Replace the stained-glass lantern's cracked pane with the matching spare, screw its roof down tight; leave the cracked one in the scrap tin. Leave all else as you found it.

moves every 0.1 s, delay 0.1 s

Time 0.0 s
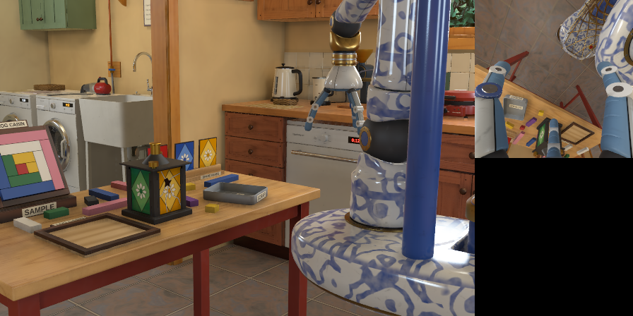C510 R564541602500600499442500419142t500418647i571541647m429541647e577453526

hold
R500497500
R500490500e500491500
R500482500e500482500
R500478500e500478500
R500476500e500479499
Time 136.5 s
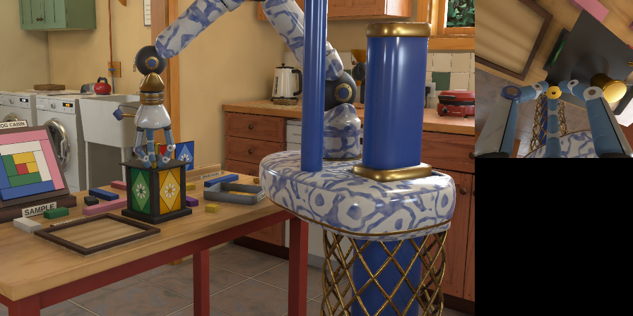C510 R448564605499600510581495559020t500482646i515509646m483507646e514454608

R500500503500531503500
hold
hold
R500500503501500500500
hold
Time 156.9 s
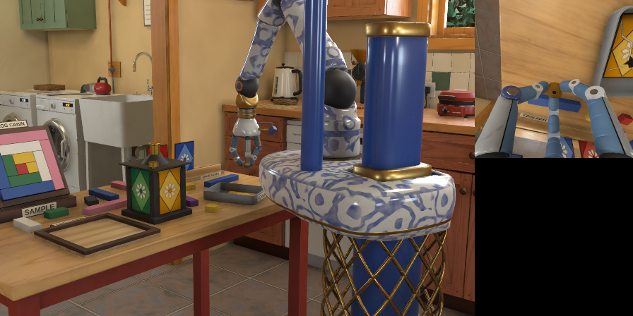C510 R502582702500600504430503428020t500483646i516509646m485508646e536452664

R464477464498457499500
R463478463497457499500e499494486
R463478463497457500500e497496488
R462479462498457500500
R462480462498457500500
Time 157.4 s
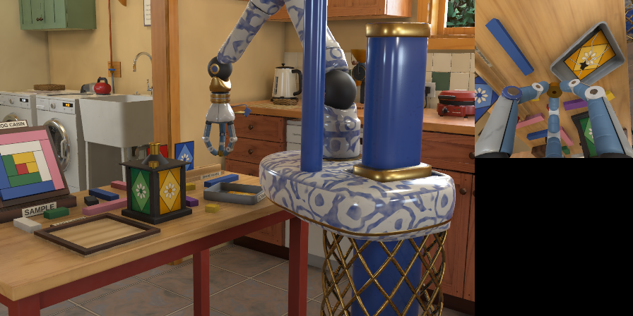C510 R480568678500600500515500401020t500483646i516509646m485508646e535449657

R462481462498457501500
R462481461498457501500
R463483462498458501500
R462484462498458501500
R461484461498457501500
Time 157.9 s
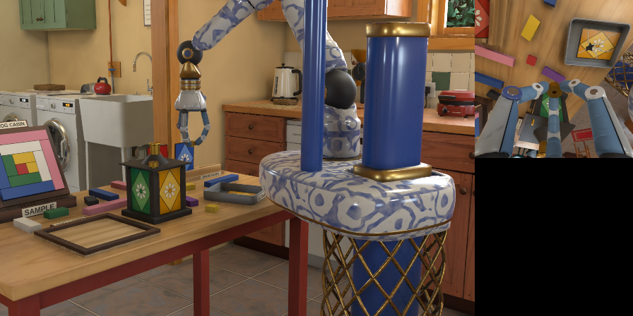C510 R462558659500600498578498438020t500483646i516509646m485508646e529452656

R462486461498458502500
R468491468498465502500
R476496475498473502500
R487499486499485501500
hold
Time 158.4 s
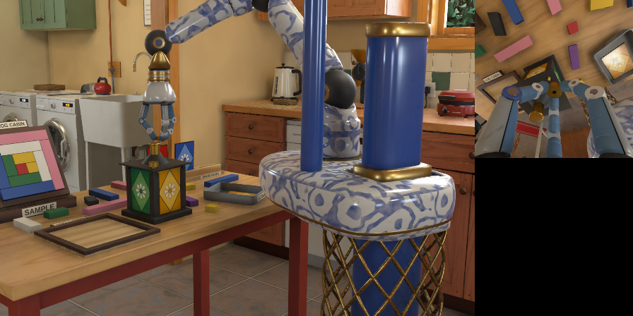C510 R445553641501600495600499499020t500483646i516509646m485508646e518459658

hold
hold
hold
hold
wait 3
R500506499
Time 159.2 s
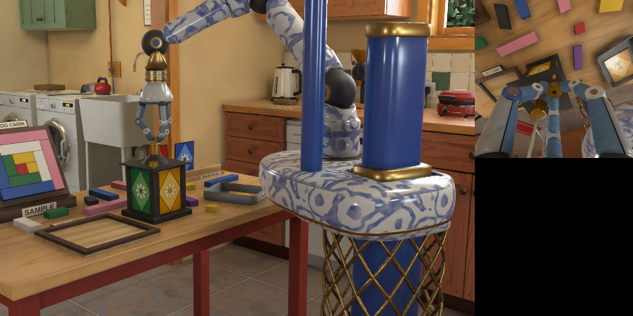C510 R445553641501600495600499500020t500483646i516509646m485508646e518459658

R500513498
R500515498
R500513499
R500510500
R500507500
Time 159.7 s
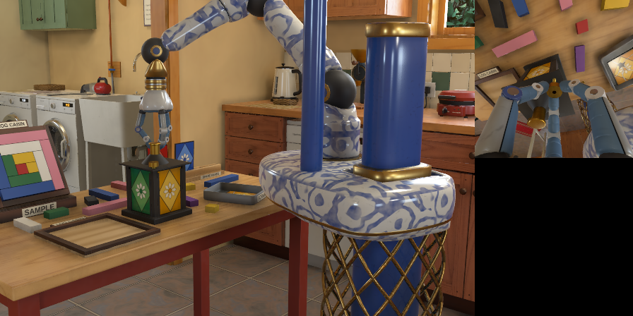C510 R445560640501600495600499500020t500483646i516509646m485508646e516461659

R501505500
R501504500
R500504500
R500504500
R500503500
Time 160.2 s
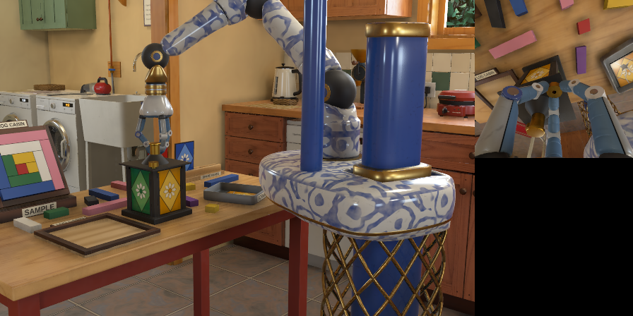C510 R445563640501600495600499500020t500482646i517509646m485508646e515462659

R501503500
hold
Rt500509496i488494494m510496495
hold
hold
R500501500499523499500
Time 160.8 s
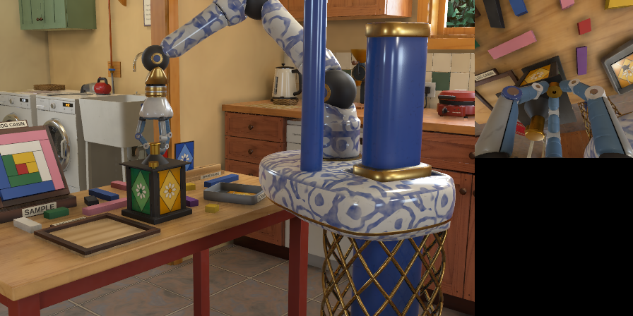C510 R445563640500600495600500500019t500482646i517509646m486508646e514462659

R500501500499546498500
R500501500499555497500
R500501500499556496500
R501501500499555496500
R501501500500555496500
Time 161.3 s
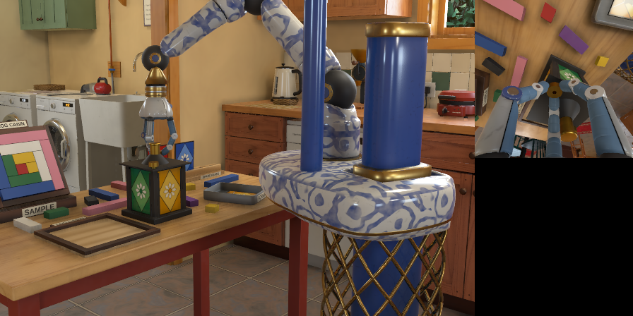C510 R444563640500600493557495418019t500483646i517509646m486509646e514459652

R501501500500556496500
R501500500499556496500e497495482
R501500500499556496500
R501501500499555496500
R501500500499555496500
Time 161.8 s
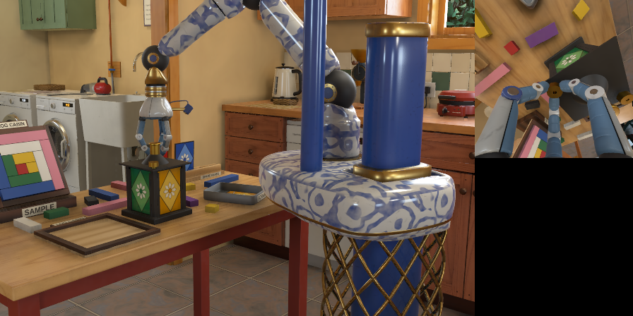C510 R444564641500600493456494411019t500483646i517509646m486509646e513457643

R501500499499555496500
R501501499499555495500i487495494m509494496
R501500499499554495500
R501500499499555495500
R501500499499555496500
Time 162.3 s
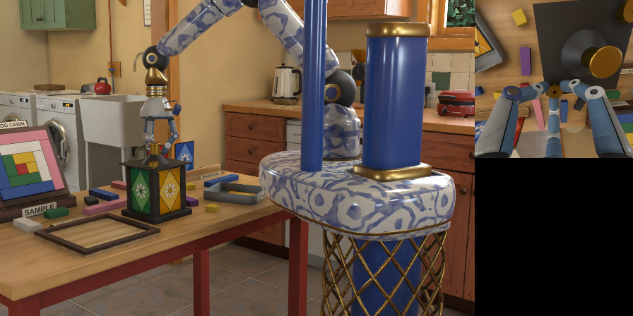C510 R445564640501600491400500494019t500483646i517510646m485508646e511456637

R501500500499555496500
R501500500499555495500
R500500500499554495500
R500500499500554495500
R501500499500555495500
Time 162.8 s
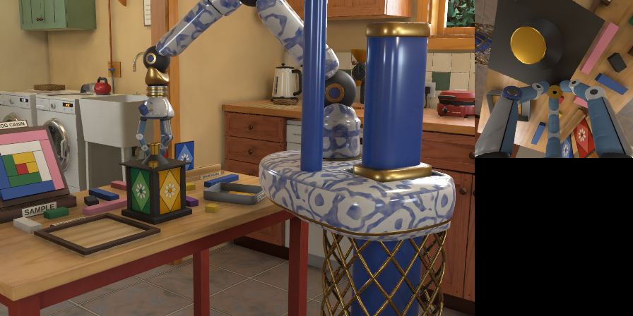C510 R445564640501600490446508583019t500483646i517510646m485508646e510456630

R501500500499555495500
R501500500499555495500
R501500500500554494500e495503483
R501500499500554494500
R501500499500555495500
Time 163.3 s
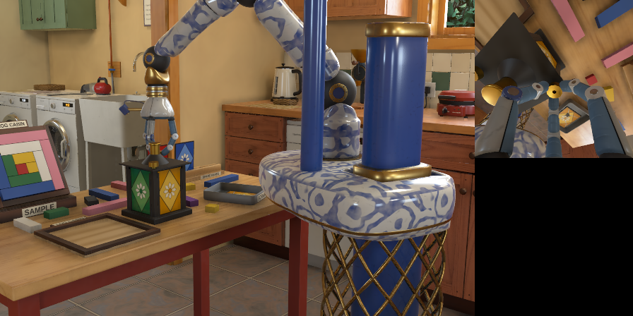C510 R445564640501599490546509588019t500483646i517509646m486508646e508457622

R501500500500555495500
R501500500500555494500
R501500500500555494500
R501500500500554495500
R501500500500554495500
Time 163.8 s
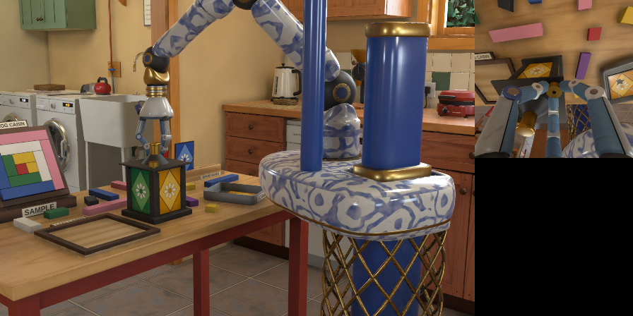C510 R445564639500599490600500504020t500482646i516509646m485508646e507459614

R501500500500551495500
R501500500500531496500
R502500499500511498500t501509496i487494494m510497495
hold
hold
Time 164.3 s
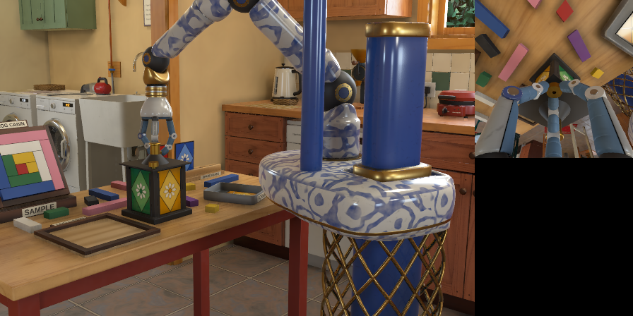C510 R444564639500599490589495456019t500483646i516509646m485508647e505461611

R501499500500500500500
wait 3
R500499500500500500500
hold
Rt501508496i489494494m511496494
hold
Rt501507497i489494495m510496495
R502500500500499500500t500503499i494497498m505498498
R502500500499497500500t500499500i499500500m499500500
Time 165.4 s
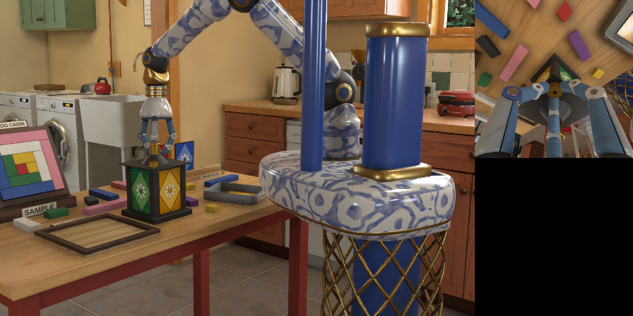C510 R444564639500600490589496455020t500483646i517510646m485509646e506461610

R502500499499490500500i501501500m499501500
R502500500500481501500t500499500i501501500m499502500
R501500500500468503500t500499500i502501500m499502500
R501499501500454504500t500498500i503502500m498502500
R501498501500446505500t500498499m497501500
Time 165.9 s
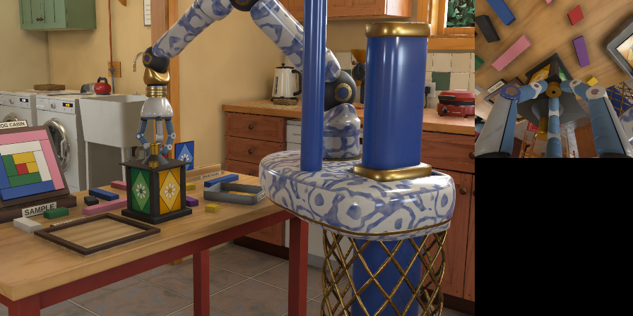C510 R445564639501599490600499493025t500479646i518511646m483510647e506459615

R500498500500443505500t500498499i501500500m498501500
R500499500500443505500t500499499
R500499501499443506500t500499500m498501500
R500500501499442506500t500499501i501500501
R500500500500443505500
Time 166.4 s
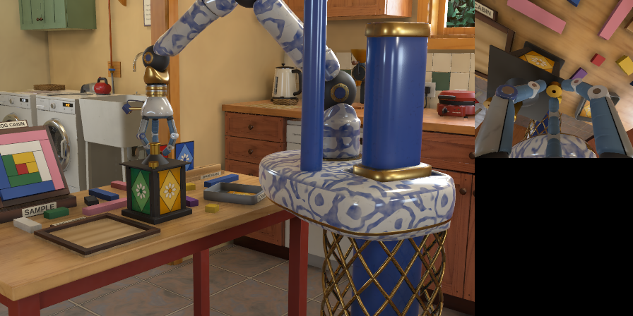C510 R445563640501599490552508585030t500477645i520511646m480511647e509457624

R500499500500443505500t500499501i501501500
R500500500499443506500e503499511
R500500500499444506500
R500500499500443505500
R500500500500443505500
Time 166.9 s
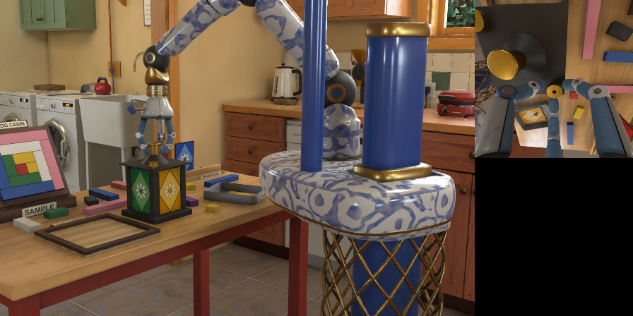C510 R445563640501599490448509585033t500476647i521512646m479512647e510456630

R500500501500442505500
R500500501500444506500
R500500500499443506500
R500499500499444505500
R500500500500443505500
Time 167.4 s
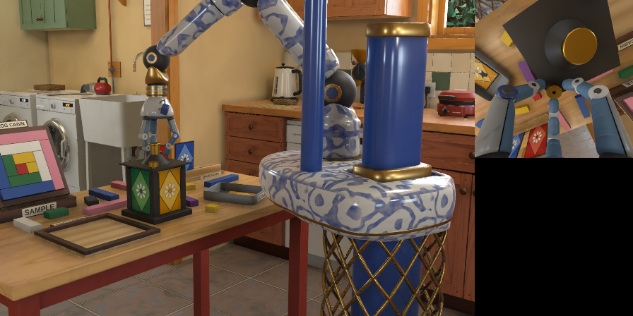C510 R445563640501599490400500492033t500476647i521512646m479512647e512456639

R501500500500443506500
R501500500500443506500
R500500500500443505500
R500500500500443505500
R500500500500443506500e502503512
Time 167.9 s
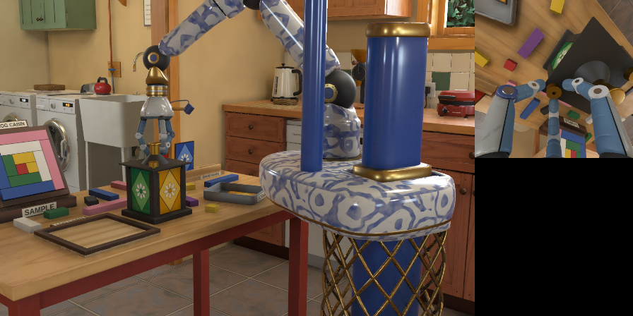C510 R445563640501599490463491408033t500476647i521512646m479512647e513458647

R500500500499444506500
R500500500499443506500
R500500500500443506500
R501500500500443506500
R500501500500443506500t500501500m501500500
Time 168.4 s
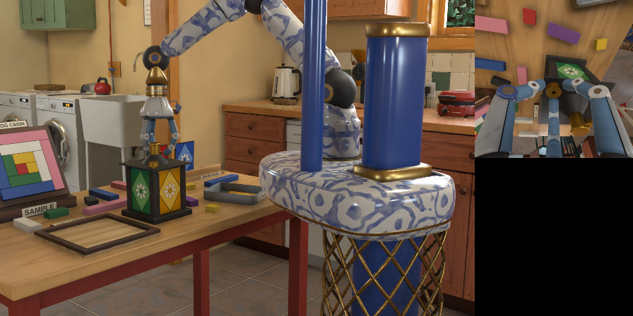C510 R445563640501599490573493432033t500476647i521512646m479512647e515460656

R500502500500443506500t500502499i498499499m503498499
R500502499500443506500t500506498i494496498m507496497
R500501499500459504500t500505500i497498500m504498500e502513521
R500500500500480502500i498499501m503499501
Rt500499500i500500501m499501500
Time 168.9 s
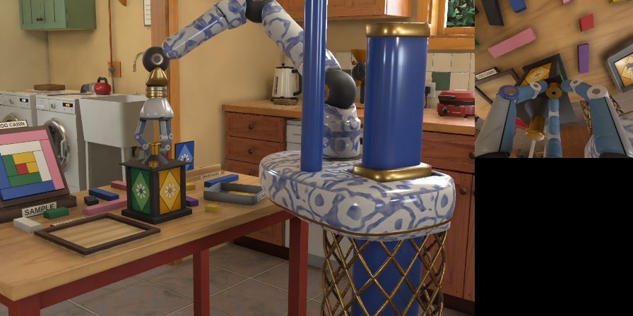C510 R445564641501599490600500508024t500480646i518511646m483510646e515466665

Rt500502498i496497498m505497497
Rt500503498i495497497
Rt500502499i497498498m502498499
Rt500503499i496498498m504498498
R500499500500514498500t500504499i495497498m505497498
R500499500500537496500
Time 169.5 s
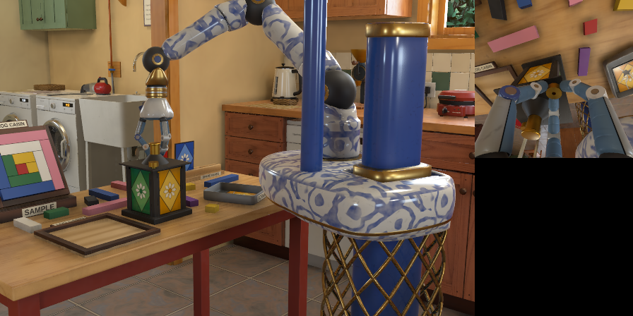C510 R445564640501599490600500505022t500480645i517509645m485509645e515466665

R500500500500551495500t500505498i493497497m506496497
R500500500500555495500t500506498i491497497m507495497
R500499500500556494500t500507497i490497496m508494496
R500499500500555494500t500507497i489496495m509494495
R500500500500555494500
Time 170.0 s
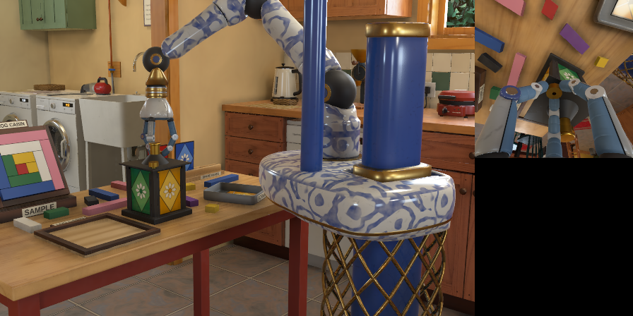C510 R444564640501599489559491420021t500481645i517509646m485509645e514461656

R500499500500555494500m509493495
R500499500500555494500i489497495
R500500500501555494500
R501500500500555494500
R500499500500554495500
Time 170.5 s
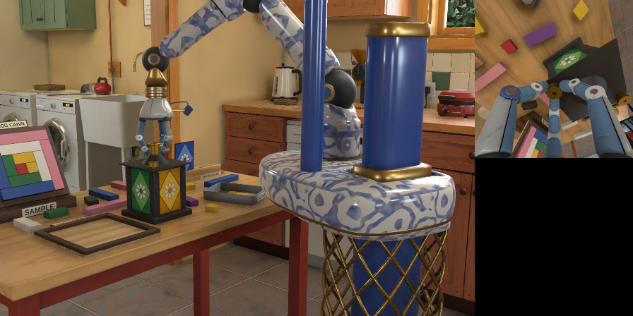C510 R444564640501599490459491409020t500482645i517509646m486509645e513458647

R500499500500556494500
R500500500500555494500
R500500500500555494500
R501499500500555495500
R501499500500555495500
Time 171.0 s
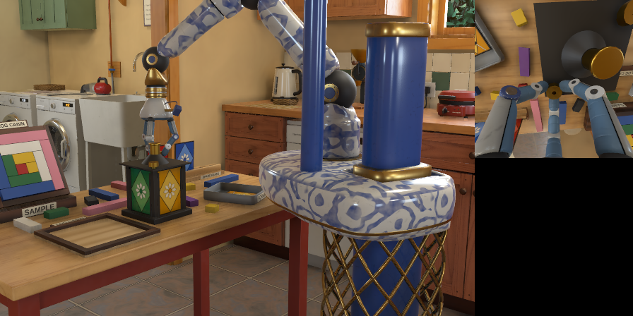C510 R445564640501599490400500492020t500481646i517509646m486508645e511457639

R501500500500556494500
R501500500500555494500
R501500500500556494500
R501500500500555495500
R501500500500555495500
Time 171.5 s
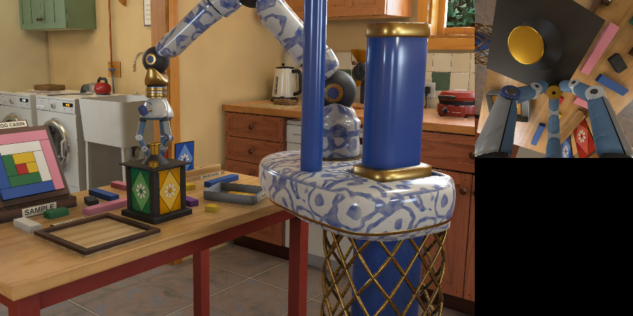C510 R445564640501599490445509583020t500481646i516509645m486508645e510456632

R501499500500555495500
R501499500500555494500
R501500500500555494500
R501500500500556495500
R501499499501555495500i491498497m509495496
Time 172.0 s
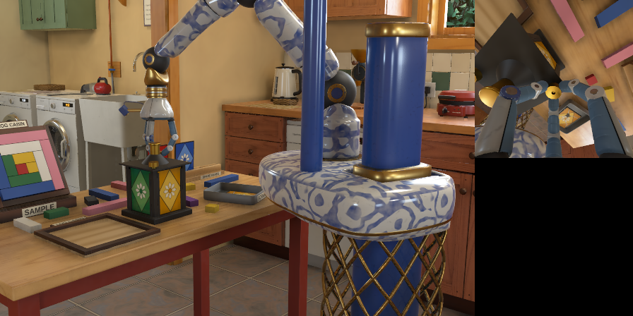C510 R445564640501599489547509588020t500481646i516509645m485508645e509457625

R501499499500554494500
R501499500500555494500
R501500500500556495500
R501500499500555495500
R501499500500555494500e494506481
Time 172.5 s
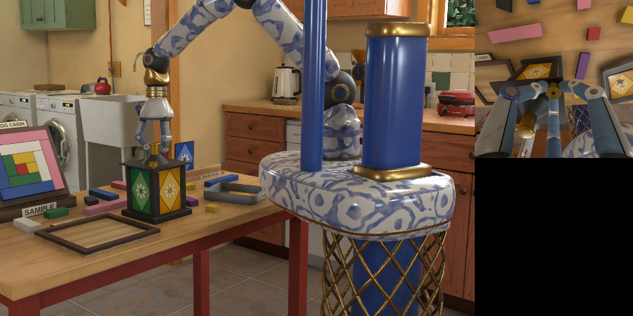C510 R445564640500599490600500501020t500481646i516509645m485508646e507459617

R500499500500540496500
R501499499500517498500t500508496i492499497m510493494
R501499500500504499500
hold
Rt500507497m510494494
